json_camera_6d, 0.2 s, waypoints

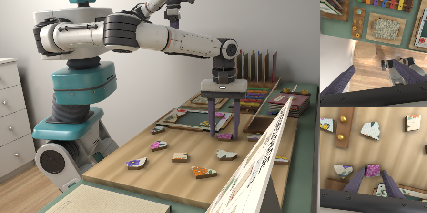R 198 82 930, 7 95 30, -93 -5 36, 58. L 75 -293 1428, 7 95 30, -15 30 -94, 128. Base. Camera 1203, -7 -95 -30
{"right": {"position": [0.198, 0.082, 0.930], "rotation": [-0.360, 0.306, -0.881, -0.930, -0.049, 0.364], "gripper": 0.058}, "left": {"position": [0.075, -0.293, 1.428], "rotation": [0.987, -0.026, -0.161, -0.146, 0.303, -0.942], "gripper": 0.128}, "base": [0.000, 0.000, 0.000]}

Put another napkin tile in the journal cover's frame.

{"right": {"position": [0.198, 0.082, 0.930], "rotation": [-0.356, 0.300, -0.885, -0.932, -0.040, 0.361], "gripper": 0.018}, "left": {"position": [0.075, -0.293, 1.429], "rotation": [0.987, -0.026, -0.161, -0.146, 0.302, -0.942], "gripper": 0.128}, "base": [0.000, 0.000, 0.000]}
